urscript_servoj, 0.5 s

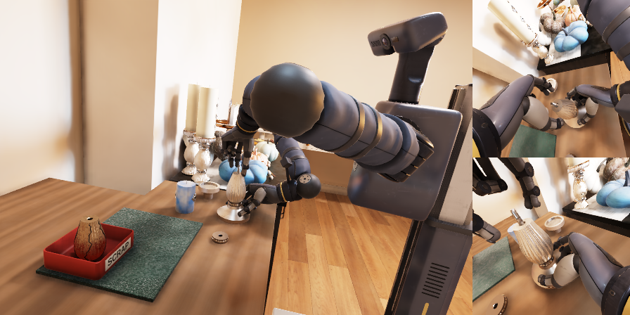R joints 83 -5 -119 116 -164 103 11, 428 124 28, 53 64 -56, 77 -63 0, 41, tips 18 8 125, 17 85 126, 6 44 67, -10 41 60, -22 40 54. L joints 117 58 -109 130 87 -50 28, 432 129 157, 0 0 -100, -68 73 0, 63, tips 15 -8 124, 24 -85 125, 6 -85 126, -10 -40 66, -21 -39 60. Torso joints 597. Camera 154 874 397, 35 -90 -26, -91 -39 11
servoj([1.4500, -0.0810, -2.0827, 2.0240, -2.8623, 1.7953, 0.1854]) # right
rq_move(147) # right
set_thumb([0.018, 0.008, 0.125]) # right
set_index([0.017, 0.085, 0.126]) # right
set_middle([0.006, 0.044, 0.067]) # right
set_ring([-0.010, 0.041, 0.060]) # right
set_little([-0.022, 0.040, 0.054]) # right
servoj([2.0441, 1.0186, -1.9103, 2.2654, 1.5163, -0.8798, 0.4912]) # left
rq_move(89) # left
set_thumb([0.015, -0.008, 0.124]) # left
set_index([0.024, -0.085, 0.125]) # left
set_middle([0.006, -0.085, 0.126]) # left
set_ring([-0.010, -0.040, 0.066]) # left
set_little([-0.021, -0.039, 0.060]) # left
set_torso([0.597])

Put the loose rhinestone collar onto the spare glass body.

servoj([1.4442, -0.0802, -2.0872, 2.0154, -2.8577, 1.7837, 0.1836]) # right
rq_move(186) # right
set_thumb([0.014, 0.014, 0.124]) # right
set_index([0.015, 0.078, 0.126]) # right
set_little([-0.021, 0.040, 0.054]) # right
servoj([2.1104, 1.2271, -1.8819, 2.2621, 1.6985, -0.9810, 0.2335]) # left
rq_move(109) # left
set_thumb([0.015, -0.014, 0.125]) # left
set_index([0.024, -0.082, 0.125]) # left
set_middle([0.006, -0.082, 0.126]) # left
set_ring([-0.010, -0.040, 0.065]) # left
set_little([-0.021, -0.040, 0.060]) # left
